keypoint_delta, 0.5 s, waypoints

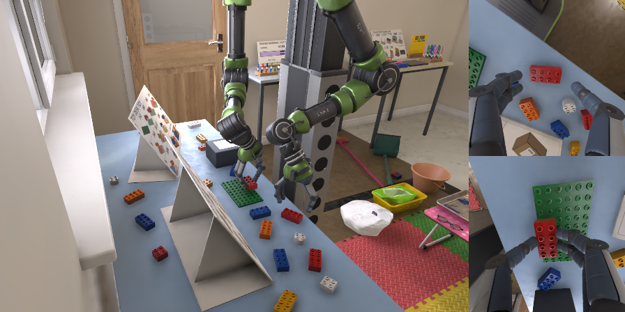R 60 613 963, 0 100 -1, -91 0 -42, 26, tips 0 -22 145, 12 21 146, -12 21 146. L 195 596 805, 0 100 0, 80 0 -59, 77, tips 0 48 146, 12 -46 147, -12 -46 147. Base. Camera 660, 0 47 88, 100 -1 0

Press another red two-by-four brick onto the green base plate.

R500497500486500493513500505t500521492i500481493m500481493 L501500499502500500495499505t500501500i500500500m500500500 B500500500
